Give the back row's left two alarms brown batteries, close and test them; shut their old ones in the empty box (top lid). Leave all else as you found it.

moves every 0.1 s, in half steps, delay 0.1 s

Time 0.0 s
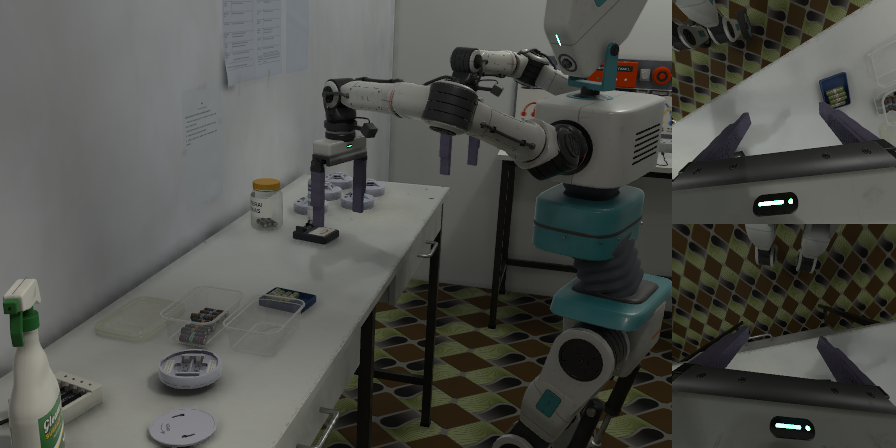C517 R581609729500600500438500422128e633551783 L504620655500600500438500422128e551550596

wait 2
L500500498500498500500
L499498492500496500500
L497498488502494500500
L498498484502492500500e508504487
L498498478502490500500e510500487
L499498476502488500500e512502483
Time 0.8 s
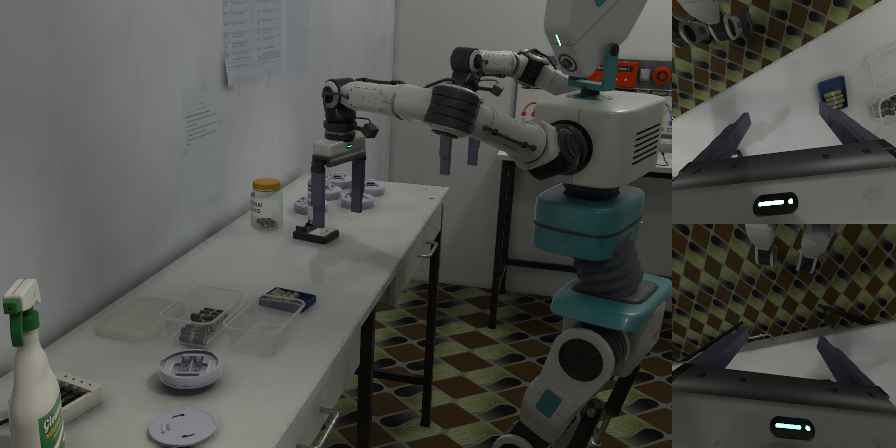C517 R581609729500600500438500422128e633551783 L504619652500600501442501418128e553550593

L499498474502488500500e512508479
L499498470502486498500e512510479
L501502470504484498500e515514476
L501504470506482497500e515518474
L503506470506482497500e513522475
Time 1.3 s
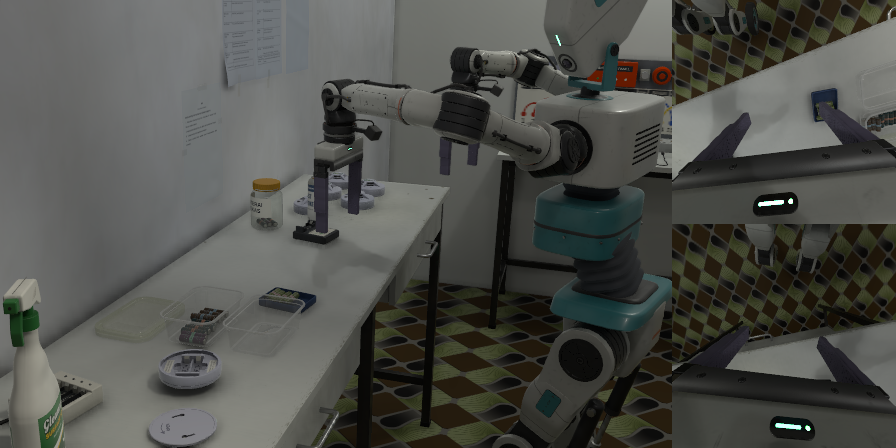C517 R581609729500600500438500422128e633551783 L504619645500600504452504412128e556553588

L507510475506482497500e515522476
L510514479507482495500e513526477
L512514483507482493500e510530479
L513518489507484491500e508532483
L515522496509486491500e506538485
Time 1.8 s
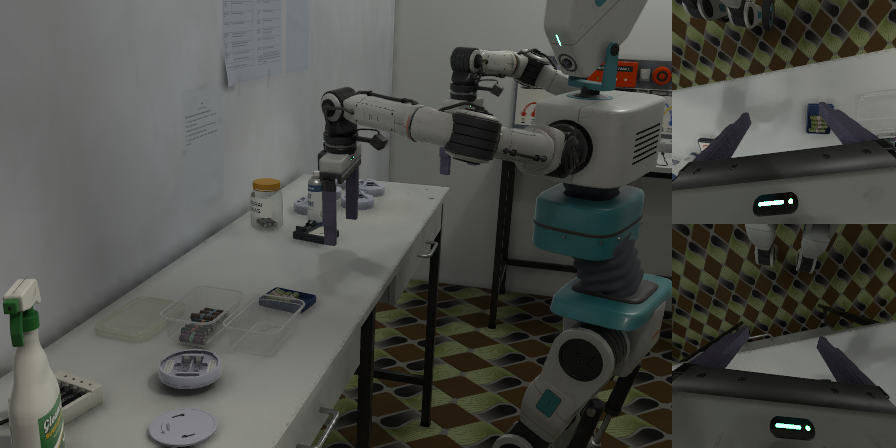C517 R581609729500600500438500422128e633551783 L506622639503599511468512406128e560560581

L516522504509486491500e503538488
L517522514509488491500e499544492
L518522522509490491500e494546497
L517522530509492491500e490544501
L518520538507496489500e489544509
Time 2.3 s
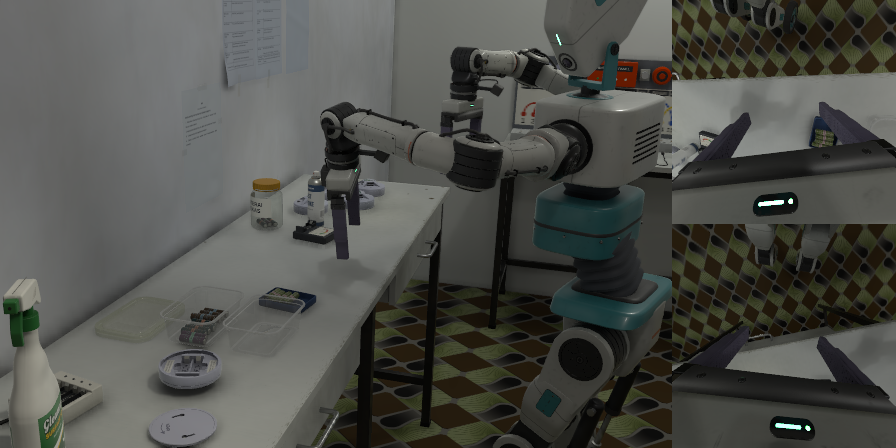C517 R581609729500600500438500422128e633551783 L510628641510597521481523404128e561571579

L517514546507498491500e480540516
Re502498500 L518512550505498491500e480534520
L518508554505502492500e477530522
L517500560505504494500e471522529
L518498558501504494500e470518533
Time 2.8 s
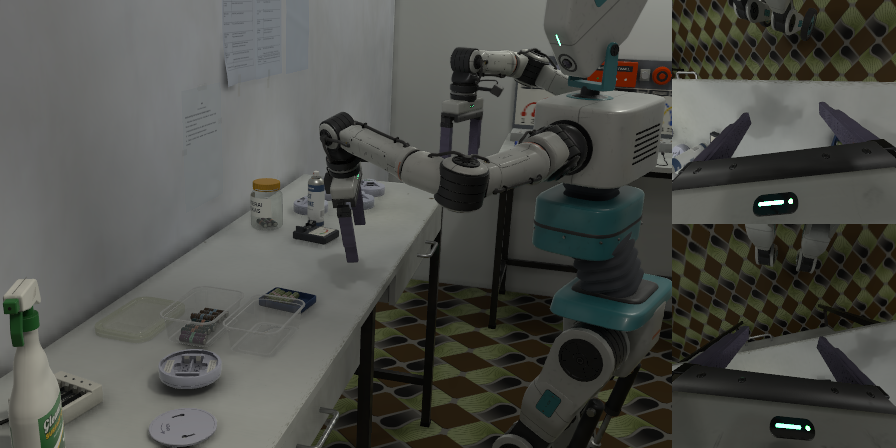C517 R581609729500600500438500422128e633551782 L515632653517595527486530406128e556582583

L516492556498504498500e472512533
L514490554498506500500e472506535
L513488550496506500500e472498537
L511484546494506501500e471490539
L511482542494506503500e476484534
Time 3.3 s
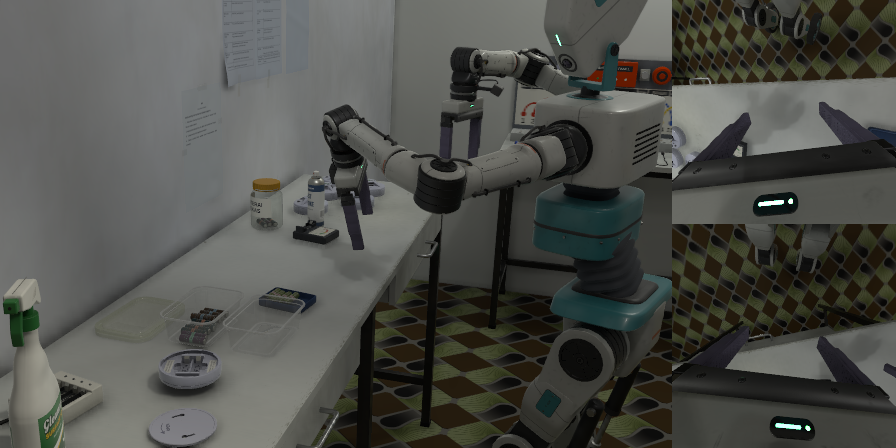C517 R581609729500600500438500422128e633551782 L519630668521595525482528406128e547584593

L510480537493506505500e478478532
L507480531491504507500e480476532
Re500496500 L503478527489504509500e482474532
Re500498498 L502478522489502509500e485470528
L500478516491502509500e489472525
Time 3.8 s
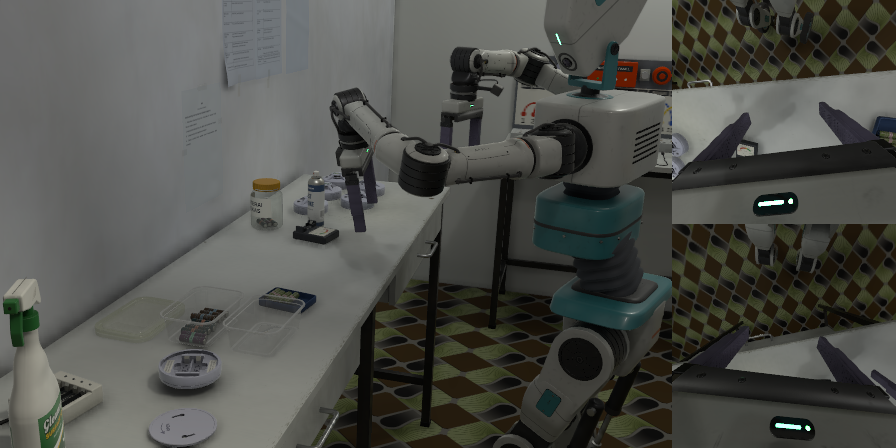C517 R581609729500600500438500422128e633550782 L521624678516597515476519405128e541578602

L499478512491502509500e491470523
L499478510491500511500e494470519
L497480508491498511500e496470516
L497482506493500509500e496474518
L496482504493500507500e499476512
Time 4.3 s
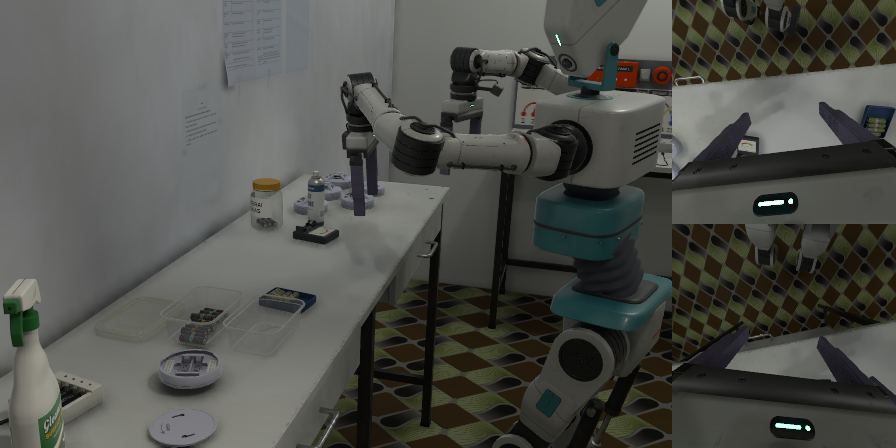C517 R581609729500600500438500422128e633550782 L521619681507600506474508404128e539570608

L496484502493500507500e499480512
L496486502495498506500e501478508
L498490500498498504500
L498492500498500504500
hold
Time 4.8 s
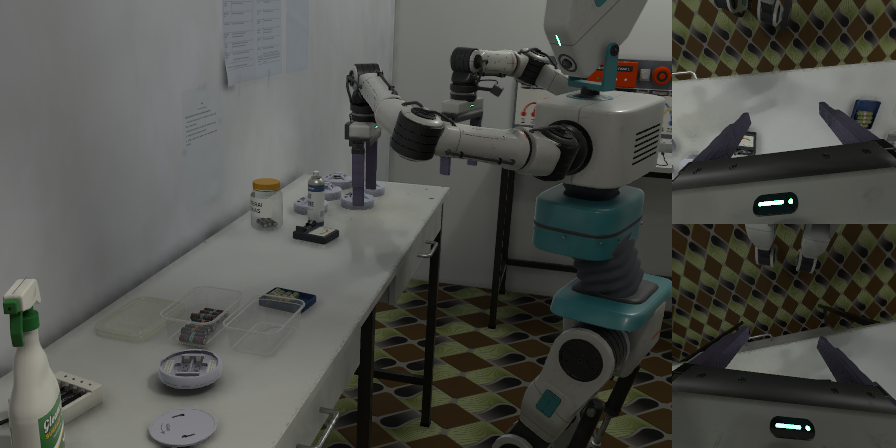C517 R581609729500600500438500422128e633550782 L519614682501600501475501403128e539564611

hold
hold
B500500501
B500500505
B500500513
B500500521
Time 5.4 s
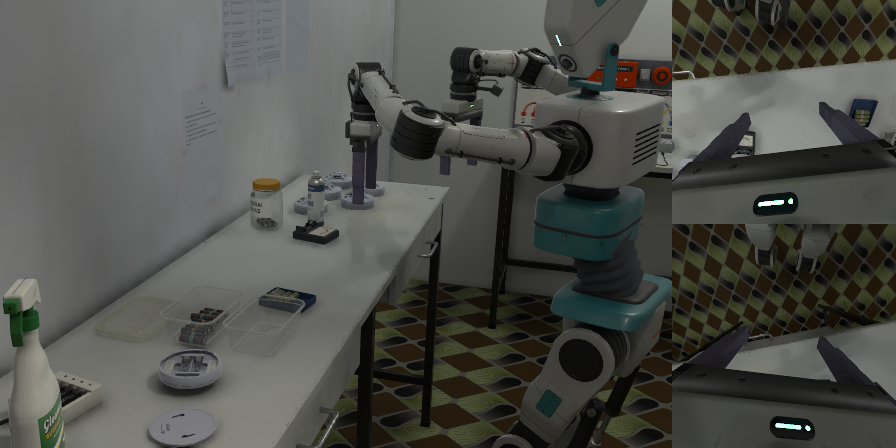C517 R580609729500600500438500421128e633550782 L519614681500600500475500403128e539564610

L500500498500498500500 B500500528
L500500498 B500500535
B500500542
R498500498 B500500549
L500500498 B500500555
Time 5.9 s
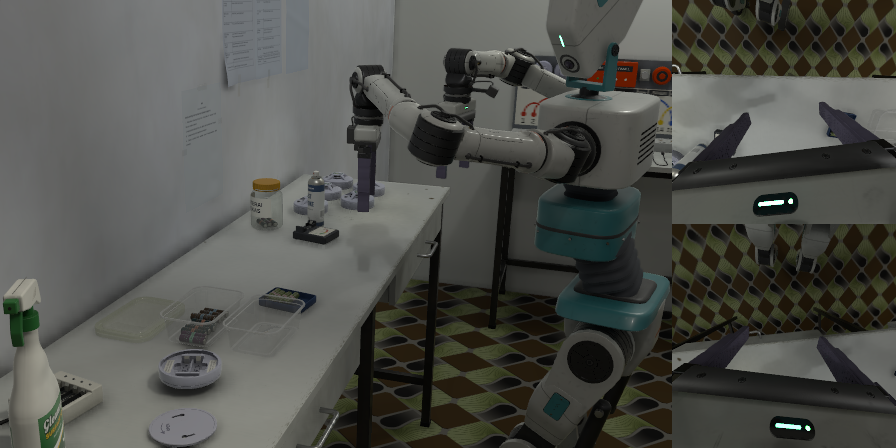C517 R575609720500600500448500415128e621550779 L520614665500600500487500401128e548564597

B500500561
B500500565
B500500570
B500500574
L500500498 B500500577
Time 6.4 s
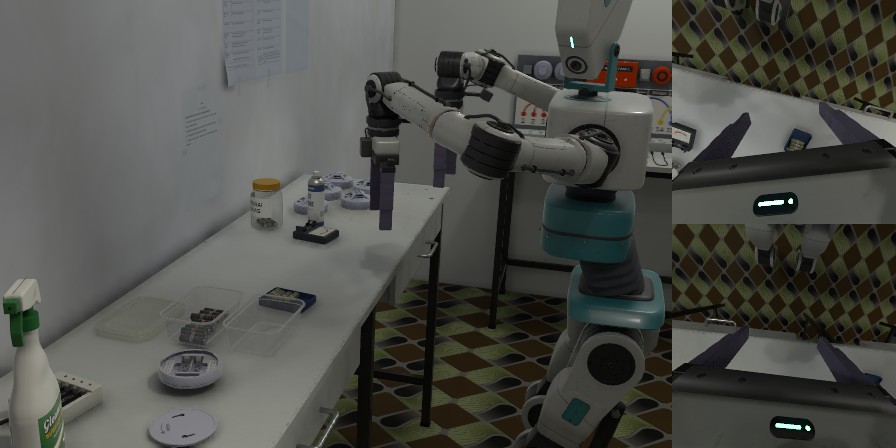C517 R567609699500600500469500405128e598550767 L527614633500600500511500401128e570564573

B500500579
B500500581
B500500583
B500500584
B500500583
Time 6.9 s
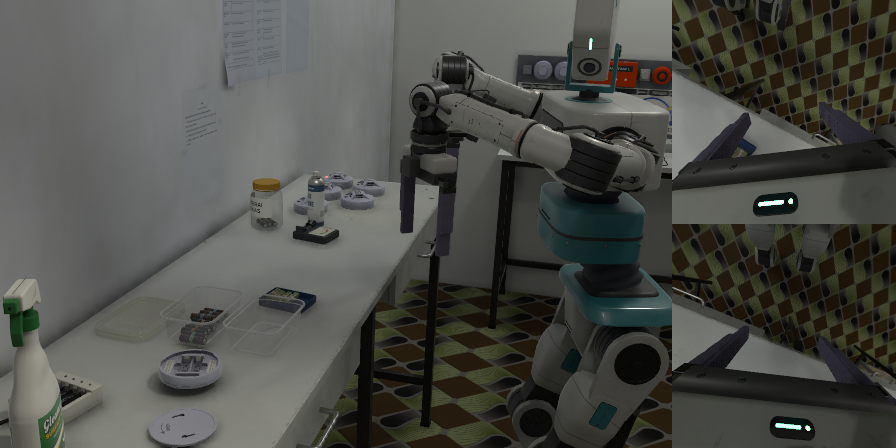C517 R565609671500600500499500400128e574550745 L546614595500600500540500408128e605564552

B500500582
B500500580
B500500578
B500500575
B500500572
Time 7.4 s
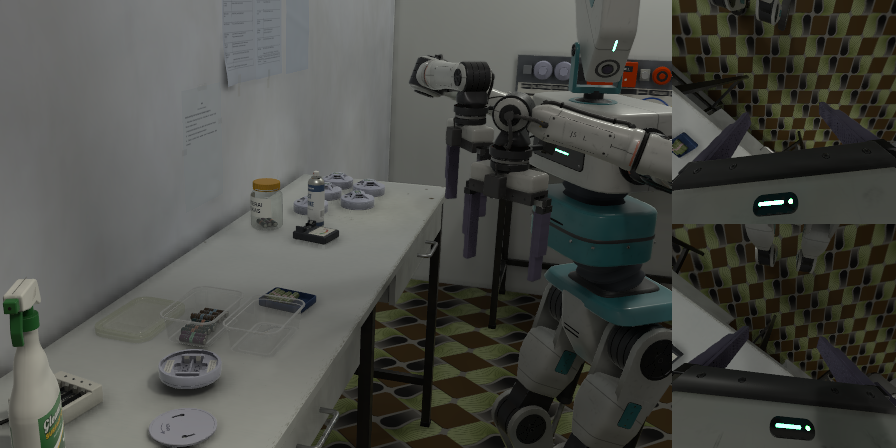C517 R571609643500600500530500405128e557550716 L576614565500600500566500425128e646564542

B500500567
B500500562
B500500557
B500500551
L498500500 B500500545
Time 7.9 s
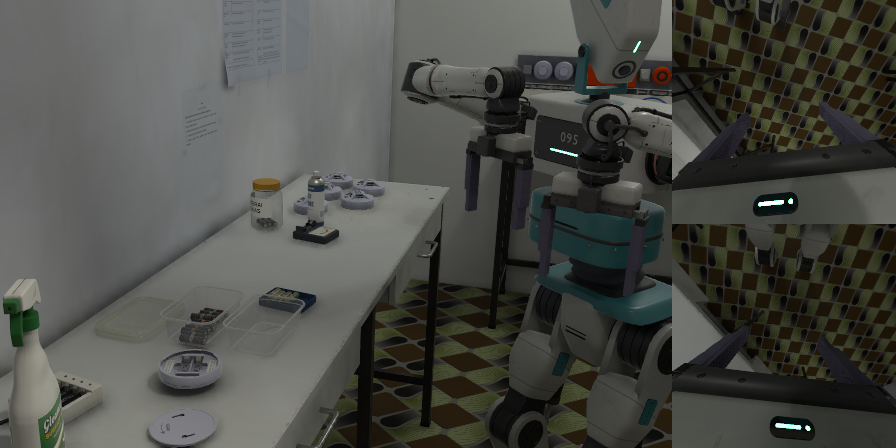C517 R582609622500600500553500415128e551550690 L607614548500600500583500444128e680564543

B500500538
L498500502 B500500531
R500500502 B500500524
B500500516
L498500500 B500500508
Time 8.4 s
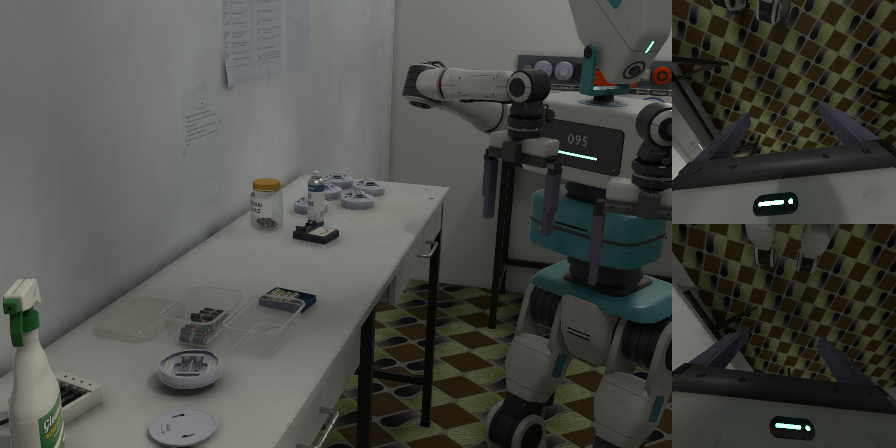C517 R591609613500600500564500423128e550550675 L624614543500600500590500456128e697564547

R498500500 B503500499
B510500487
B522499472
R496502500 L494502499 B533499458
L492502499500502498500 B543498446
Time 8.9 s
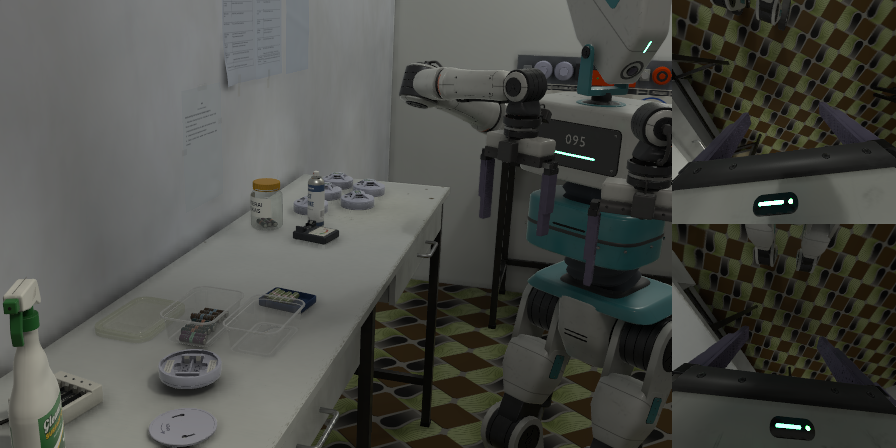C517 R586609612499600500562500421128e546550675 L618614541499600500588501453128e690564543

B550497437
R498500502 B555497431
L498500502 B557497428
B556496428
B554496431
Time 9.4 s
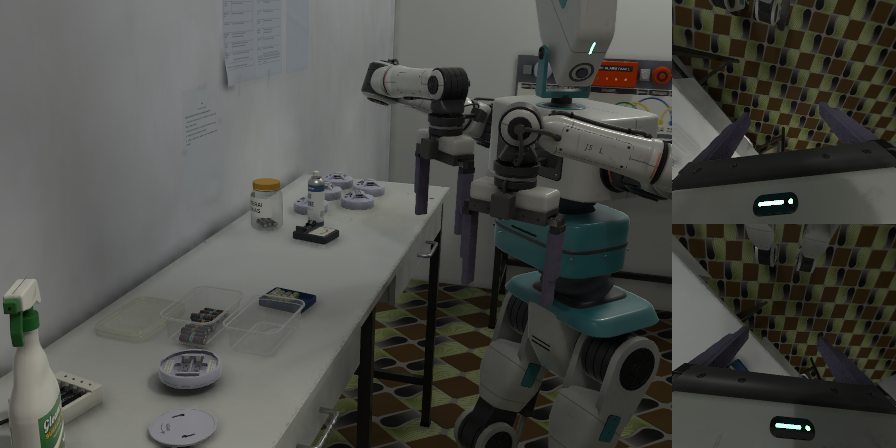C517 R545609617500600500539500408128e522550691 L556614540500600500572500431128e621564522

B549497437
B542498446
B533498457
L504498498 B523499470
B512500485
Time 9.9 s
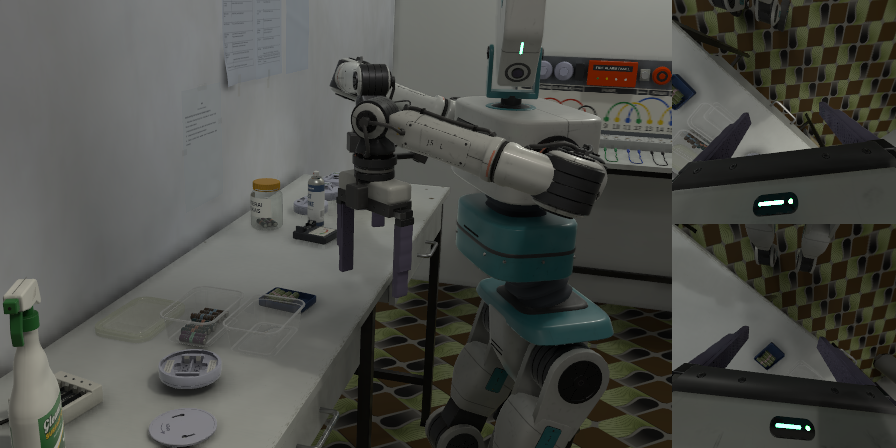C517 R517609628500600500520500402128e511551702 L513614550501600500557499418128e580564520

R504498496 L506498497 B503500492
B499500484
R502500500 L502498502 B499500468
L495500506 B500500453
R496502504 B501500442
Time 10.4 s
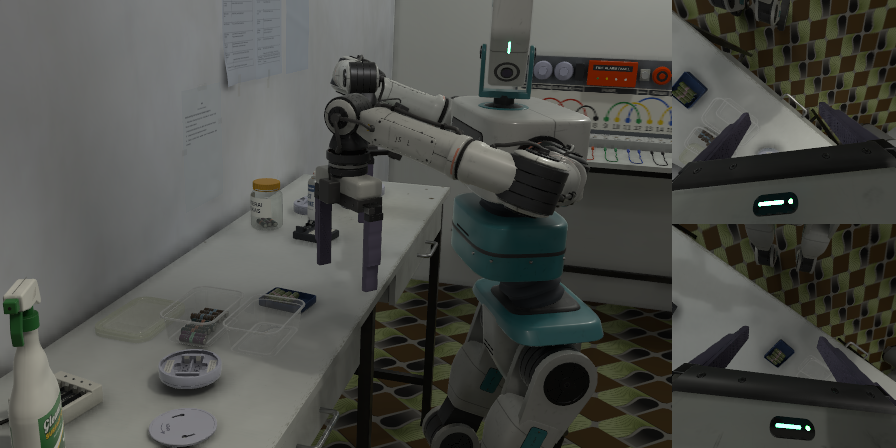C517 R513609634500600500512500401128e512550708 L504614556500600500551500414128e568564521

B501500434
L500500500 B500500430
B500500431
B500500436
B500500445
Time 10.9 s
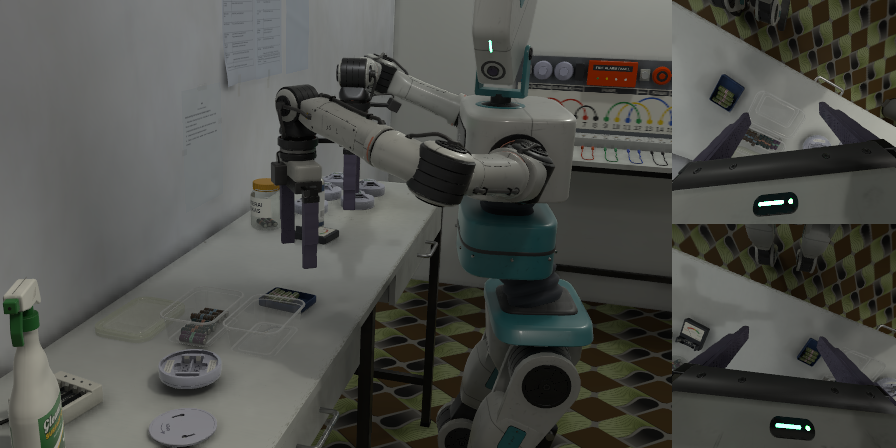C517 R511609657500600500488500401128e528551730 L483614584501600500529500404128e537564534

B500500457
B500500472
L500500498 B500500488
R500500496 L500500496
hold
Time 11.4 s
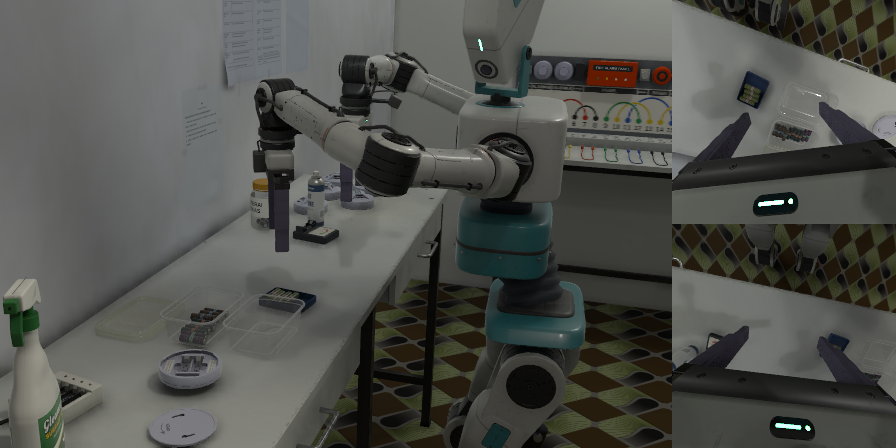C517 R513609670500600500474500403128e540551739 L475614602500600500515499401128e521564545

hold
hold
R502504516500500502500
R504508535501500506500
R505514565501498510500
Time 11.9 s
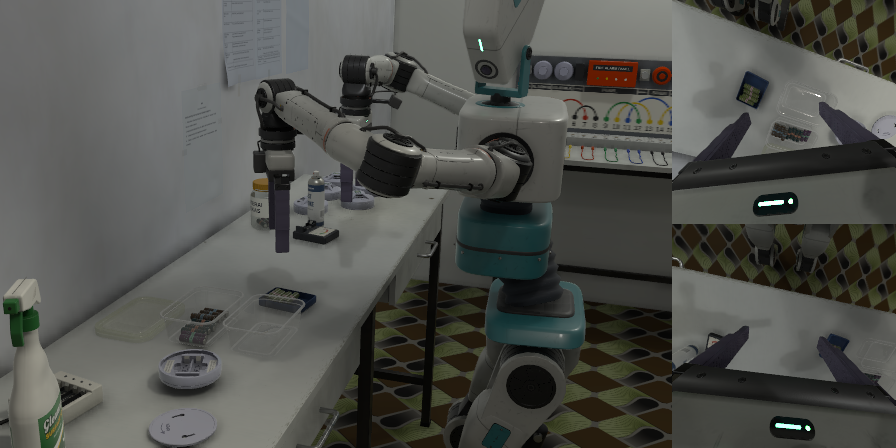C517 R513610670499600500475500403128e540551740 L475614601500600500515500401128e521564545

R508520591502498514500
R510524612504498519500
R510526622504496519500
R512528626504496519500e591524605
R512526626504498519500
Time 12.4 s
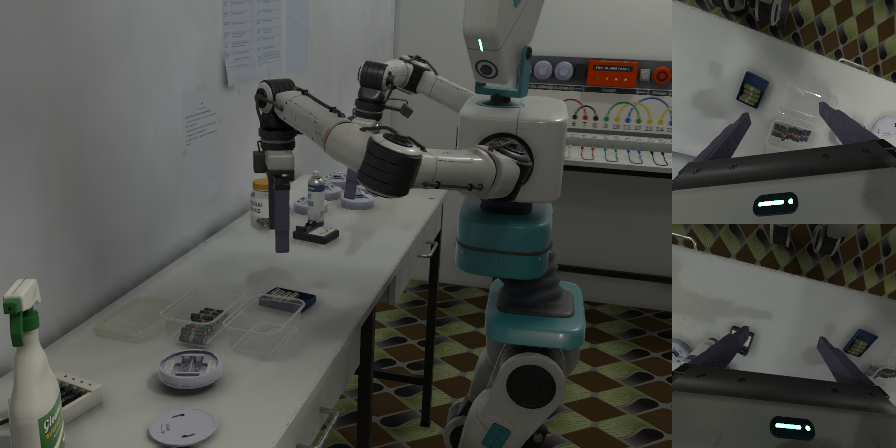C517 R515615696485599502477498403128e553555764 L475614601500600500515500401128e521564545

R512524624504498519500
R512526624506498519500
R512526624506498519500
R512526626506498519500
R512526626506498519500
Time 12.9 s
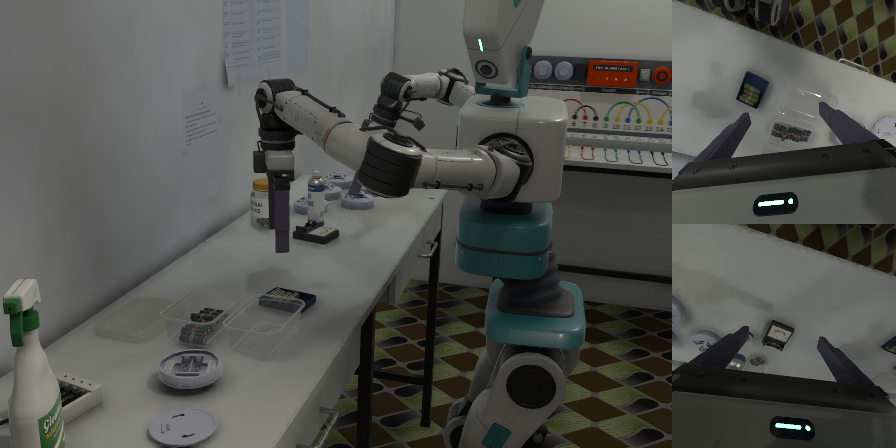C517 R518622729467594504480497402128e585567787 L475614601500600500515500401128e521564545

R512524626506498519500
R508524624506498519500
R500526621506498521494
R485528613506498521500
R468530607506498521500
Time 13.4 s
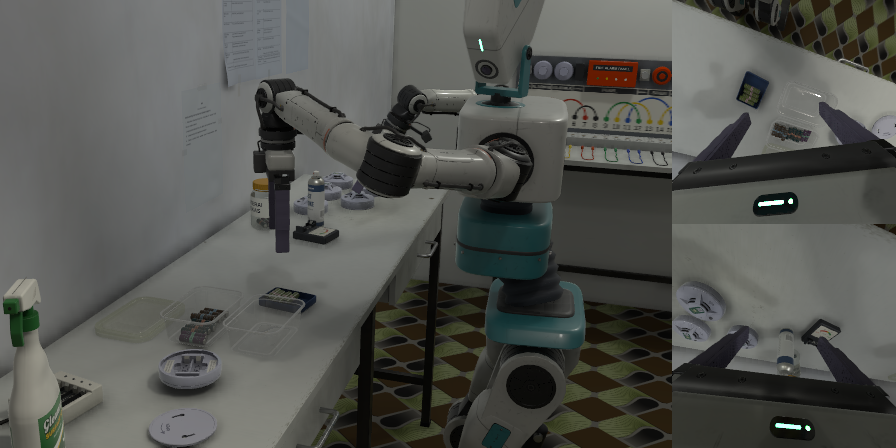C517 R519629763450586506484497401128e621578790 L475614601500600500515500401128e521564545

R445534598506498519500
R429536591506498519500
R421536580506498519500
R424532568504500519500
R442522548502500514500
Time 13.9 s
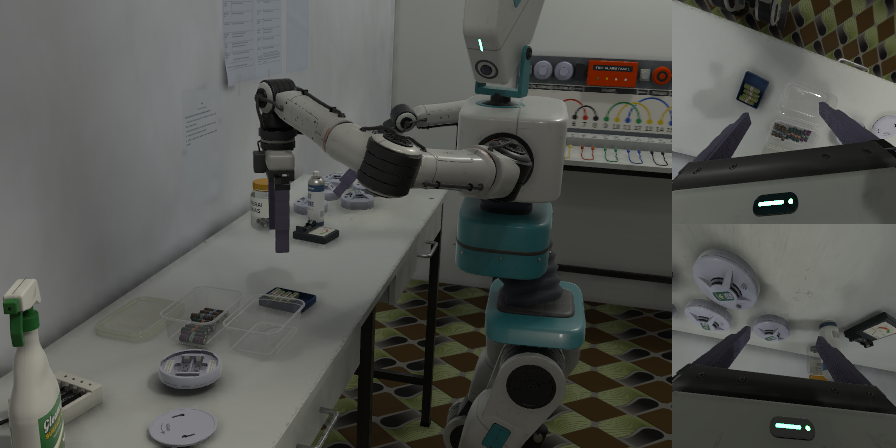C517 R504639789435576508486499401122e623579790 L475614601500600500515500401128e521564545

R463512528503500508500
R481504510
R492502501
hold
hold
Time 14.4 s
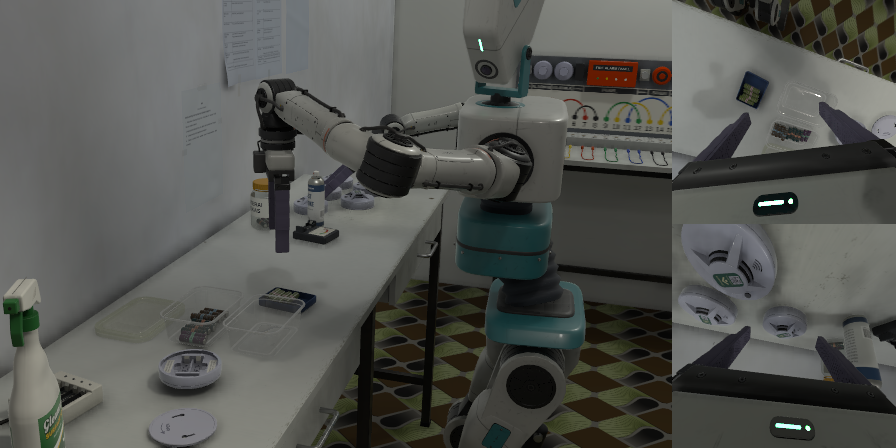C517 R495642796430571510487500401122e617580791 L475614601500600500515500401128e521564545

hold
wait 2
R490510501
R480520502e477498503
R472530503e465498504
R465534504e459502503
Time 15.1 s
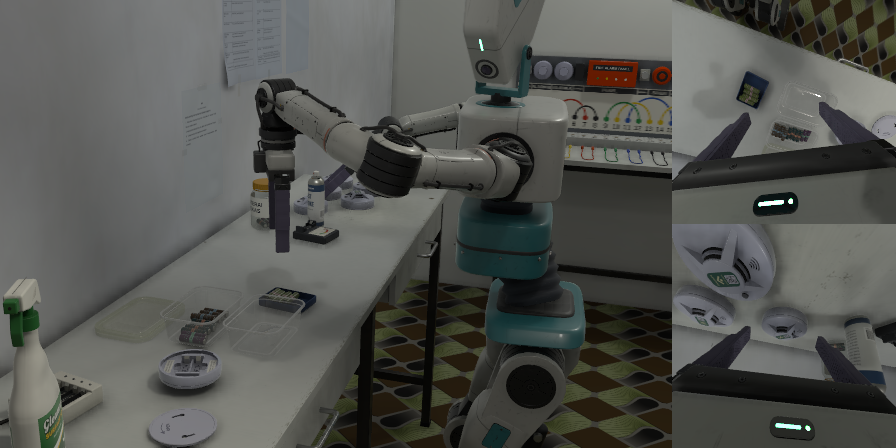C517 R493644796430571510486500401122e614580791 L475614601500600500515500401128e521564545

R465536504e458506501
R467532504e462506500
R477524503e474504499
R486514502500500502460e480502500
R494506501500500500460e492500499
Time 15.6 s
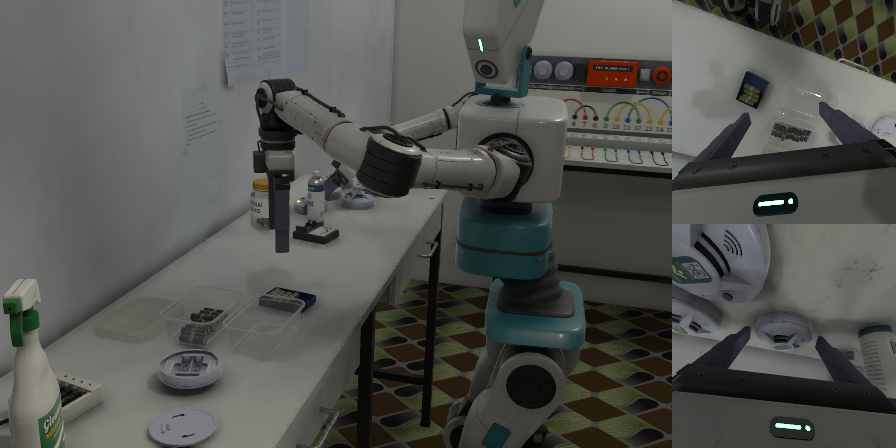C517 R484653797430571510487500401122e603581791 L475614601500600500515500401128e521564545

R498500500500500500460
hold
R500500500500500500460
R500500502500500500460
R500500502500500500490
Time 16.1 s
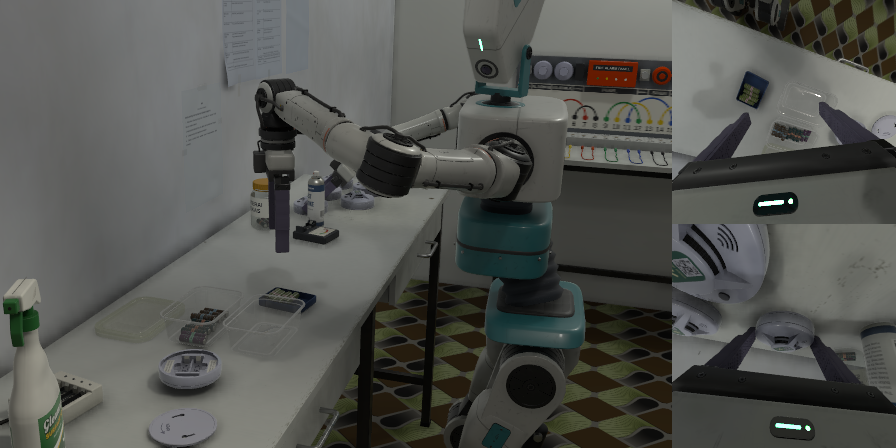C517 R484654797430571509487500401102e602581791 L475614601500600500515500401128e521564545

R500500500500500500490
R500500500500500500490
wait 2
R500490500
R502474498
R507452495496502502500
R515440488490504503500
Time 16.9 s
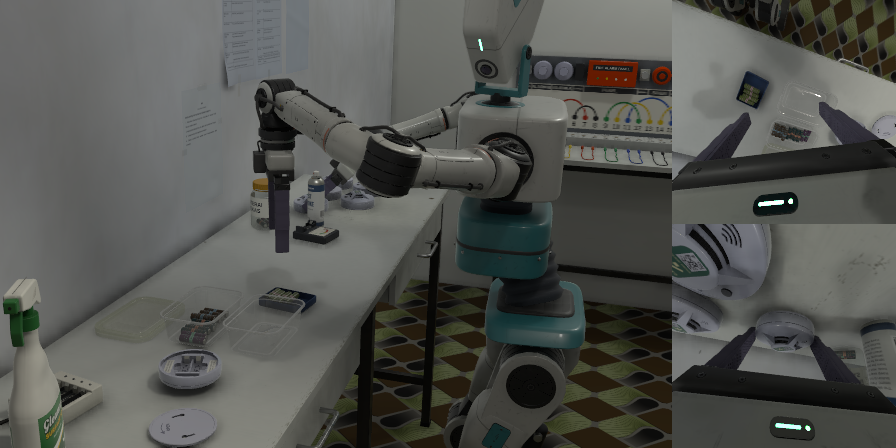C517 R484651798430571509487500401102e603581791 L475614601500600500515500401128e521564545

R542444468475506503500
R566452447459510503500
R586458433449514504500
R593462426443516506500
R588466419439516503500
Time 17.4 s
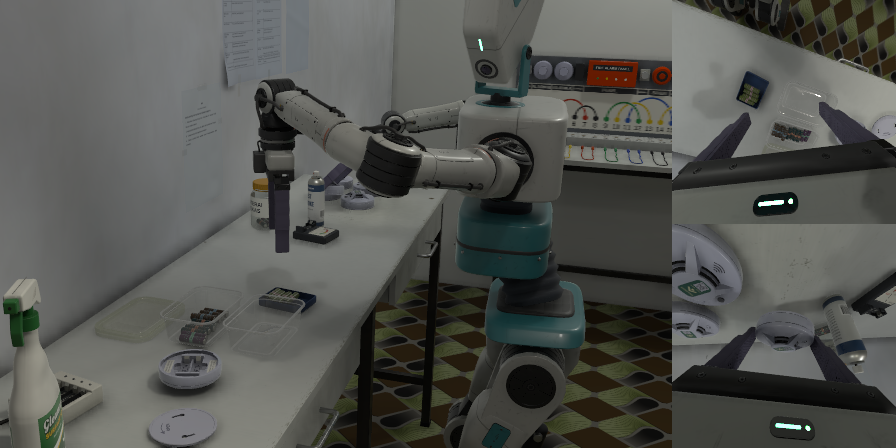C517 R498637787428570496479473406102e621579790 L475614601500600500515500401128e521564545

R576470412438514499500e584508469
R557476404438512497500e559510476
R534482395438512495500e536510484
R509490384438512493500
R490492376438512493500 L500500500500502500488
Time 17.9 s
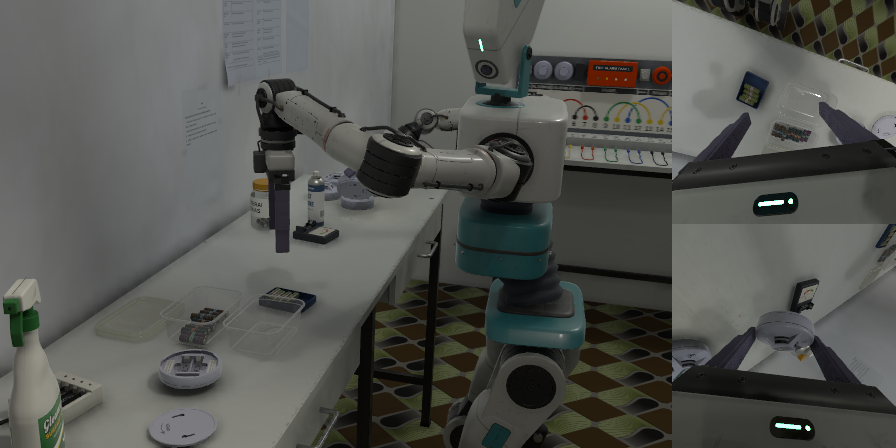C517 R516630763426560469467428439102e640581784 L475614601500600500515500401128e521564545

R480496373441510491500 L503500506502510498500
R476498373441508489500 L508500517506524497500
R472498372441506487500 L512502534515544496500
R474496376443506488500 L517502544521560496500
R479496401453504489500 L518500540520558498500
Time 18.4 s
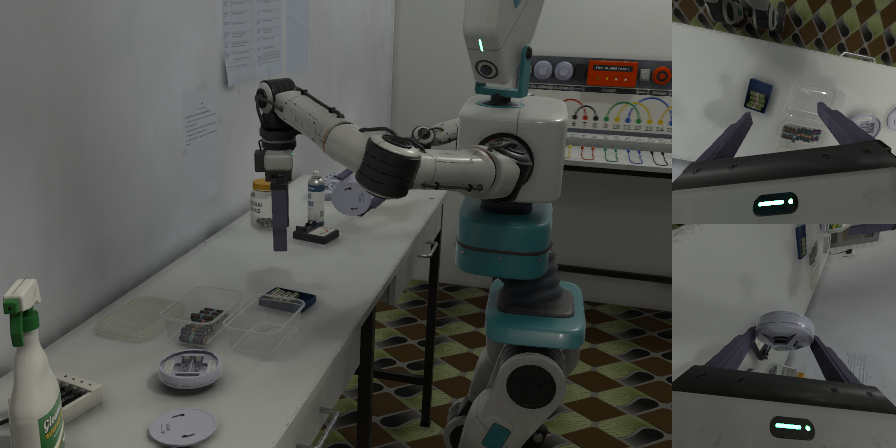C517 R511629729428543446455411490102e629580788 L477614605503600505497505400116e521565545

R486498428465502490500 L516498534518548500500
R489498438473500493500 L515498530516542500500
R489498440473500493500 L515500530514542500500
R485498434469500490500 L513500532518544502500e498502502
R484496428467500490500 L514500536520548504500
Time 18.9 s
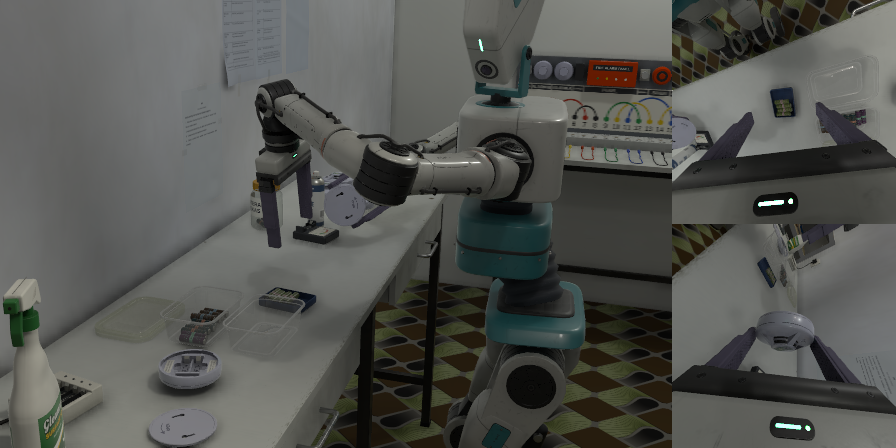C517 R507628708430530435446418520102e614584791 L481614615509598519452521415116e520568545

R484496426465500490500 L516498536521550506500
R484496414459498487500 L519500542525558509500
R478494395452496482500 L524498553533570514500
R475494380446494480500 L526498559538576518500
R476494376444492480500 L526498559542578523500e498520500
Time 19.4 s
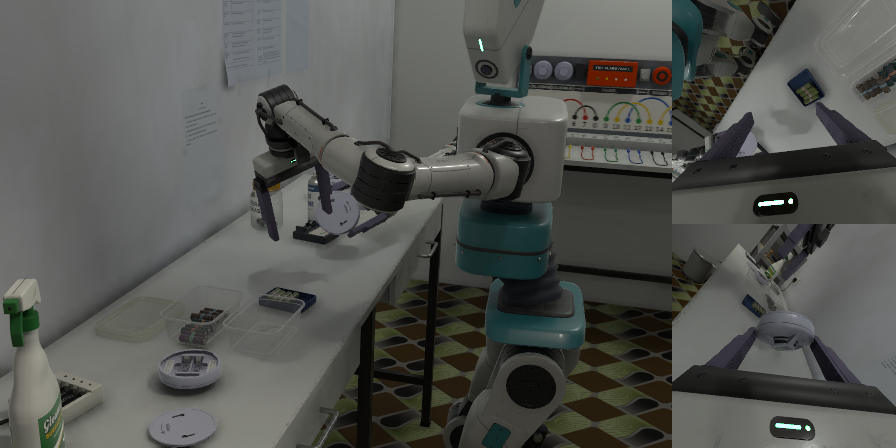C517 R502628684434513426436438546102e600606786 L486614626516593534414530458116e519571545

R477494381446492480500 L526498557541574525500e496518504
R480494389452490480500 L524496555541568527500e496518504
R484496412462490484500 L519496544534554524500e498522500
R490498443475492489500 L513498528524536517500e498516502
R495500469487496494500 L508500515513520510500
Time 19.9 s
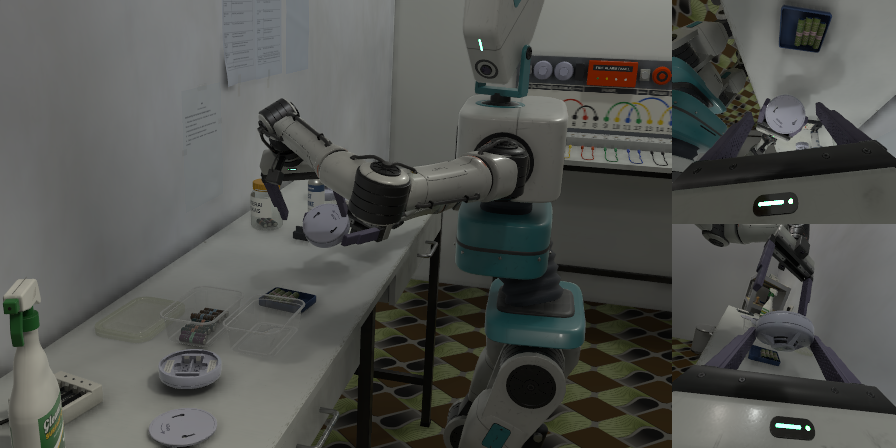C517 R496626655440488421424478561102e588635763 L492613641524581553404511527116e518576546

hold
hold
R500500500 L500500500
hold
R500500498
hold
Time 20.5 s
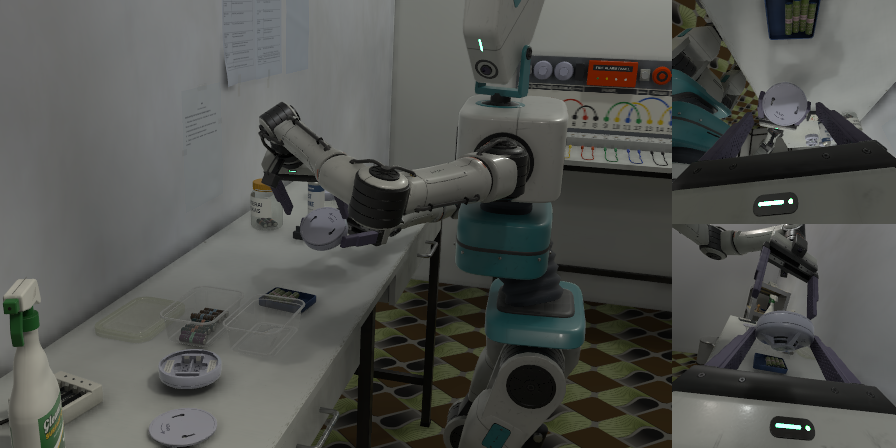C517 R495626651441485420422483561102e586637760 L493613643526579555407505536116e518577546

hold
hold
L503510508
L506520517
L509532523
L511538527
